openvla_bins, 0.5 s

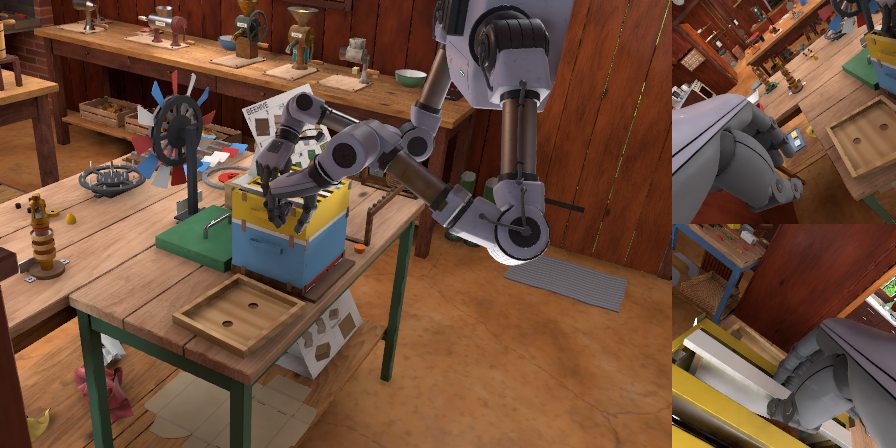R -156 -81 1643, -10 91 39, -45 31 -84, 16, tips 15 31 125, 22 62 125, 5 62 125, -12 43 56, -28 40 51. L -89 -2 1202, -16 86 49, 88 35 -32, 23, tips 15 -28 125, 22 -66 125, 5 -65 125, -11 -40 66, -27 -38 60. Base. Camera 962, 8 -89 -46

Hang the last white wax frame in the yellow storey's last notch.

128 128 128 128 128 128 53 128 125 128 128 130 128 128 130 128 128 127 130 128 127 129 128 128 128 128 128 128 60 128 128 128 128 128 128 128 128 128 128 128 128 128 128 128 128 128 128
